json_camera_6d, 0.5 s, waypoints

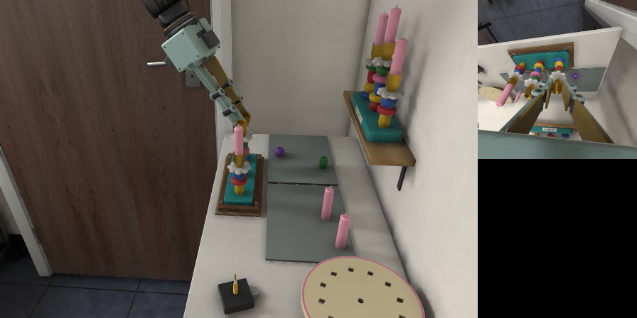R -4 -120 979, 55 79 28, 34 -51 79, 26. Base. Camera 599, -1 -84 -54
{"arm": {"position": [-0.004, -0.120, 0.979], "rotation": [-0.767, 0.335, 0.548, 0.339, -0.513, 0.789], "gripper": 0.026}, "base": [0.000, 0.000, 0.000]}

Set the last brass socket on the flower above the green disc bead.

{"arm": {"position": [-0.004, -0.114, 0.983], "rotation": [-0.765, 0.339, 0.548, 0.338, -0.513, 0.789], "gripper": 0.021}, "base": [-0.001, 0.000, 0.000]}
